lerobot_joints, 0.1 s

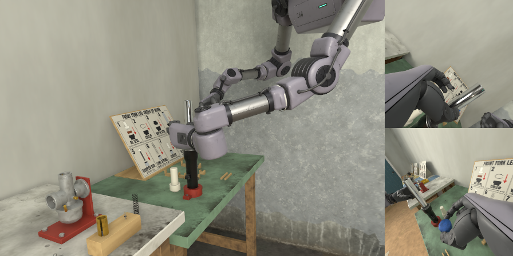R joints -26 40 119 70 -41 26, 364 -264 248, -3 77 -64, 99 -6 -13, 14, tips 15 26 124, 22 65 126, 5 45 64, -12 42 56, -28 40 51. L joints 25 -3 53 91 -74 -13, 519 -27 263, -38 -92 1, -92 38 0, 44, tips 15 -17 124, 23 -76 125, 5 -76 125, -11 -40 66, -27 -37 59. Torso joints 598. Base. Camera 680 867 415, -19 -96 -18, -98 21 -6
{"right_j1.pos": -25.8, "right_j2.pos": 40.1, "right_j3.pos": 118.6, "right_j4.pos": 69.9, "right_j5.pos": -41.4, "right_j6.pos": 25.8, "right_grip.pos": 15, "right_thumb_x.pos": 14.5, "right_thumb_y.pos": 26.0, "right_thumb_z.pos": 124.0, "right_index_x.pos": 22.1, "right_index_y.pos": 65.3, "right_index_z.pos": 125.6, "right_middle_x.pos": 5.0, "right_middle_y.pos": 44.7, "right_middle_z.pos": 63.5, "right_ring_x.pos": -11.7, "right_ring_y.pos": 42.2, "right_ring_z.pos": 55.8, "right_little_x.pos": -27.6, "right_little_y.pos": 39.5, "right_little_z.pos": 51.2, "left_j1.pos": 25.2, "left_j2.pos": -2.7, "left_j3.pos": 52.6, "left_j4.pos": 91.4, "left_j5.pos": -74.2, "left_j6.pos": -12.5, "left_grip.pos": 46, "left_thumb_x.pos": 14.8, "left_thumb_y.pos": -17.3, "left_thumb_z.pos": 124.1, "left_index_x.pos": 23.1, "left_index_y.pos": -75.9, "left_index_z.pos": 125.1, "left_middle_x.pos": 5.0, "left_middle_y.pos": -76.4, "left_middle_z.pos": 125.4, "left_ring_x.pos": -11.3, "left_ring_y.pos": -39.9, "left_ring_z.pos": 65.8, "left_little_x.pos": -27.0, "left_little_y.pos": -37.4, "left_little_z.pos": 59.3, "t1.pos": 598.3, "forward.pos": 0.0, "left.pos": 0.0, "turn_left.pos": 0.0}

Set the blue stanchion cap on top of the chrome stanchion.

{"right_j1.pos": -19.3, "right_j2.pos": 36.2, "right_j3.pos": 121.9, "right_j4.pos": 64.0, "right_j5.pos": -49.5, "right_j6.pos": 32.6, "right_grip.pos": 1, "right_thumb_x.pos": 17.4, "right_thumb_y.pos": 39.8, "right_thumb_z.pos": 121.2, "right_index_x.pos": 21.1, "right_index_y.pos": 51.6, "right_index_z.pos": 121.4, "right_middle_x.pos": 5.0, "right_middle_y.pos": 44.7, "right_middle_z.pos": 63.4, "right_ring_x.pos": -11.6, "right_ring_y.pos": 42.2, "right_ring_z.pos": 55.7, "right_little_x.pos": -27.4, "right_little_y.pos": 39.6, "right_little_z.pos": 51.2, "left_j1.pos": 25.2, "left_j2.pos": -2.8, "left_j3.pos": 52.7, "left_j4.pos": 91.0, "left_j5.pos": -73.9, "left_j6.pos": -12.5, "left_grip.pos": 46, "left_thumb_x.pos": 14.9, "left_thumb_y.pos": -17.0, "left_thumb_z.pos": 124.2, "left_index_x.pos": 22.6, "left_index_y.pos": -76.0, "left_index_z.pos": 125.1, "left_middle_x.pos": 5.0, "left_middle_y.pos": -76.4, "left_middle_z.pos": 125.4, "left_ring_x.pos": -11.5, "left_ring_y.pos": -40.4, "left_ring_z.pos": 65.6, "left_little_x.pos": -27.4, "left_little_y.pos": -38.0, "left_little_z.pos": 59.5, "t1.pos": 598.3, "forward.pos": 0.0, "left.pos": -0.1, "turn_left.pos": 0.0}
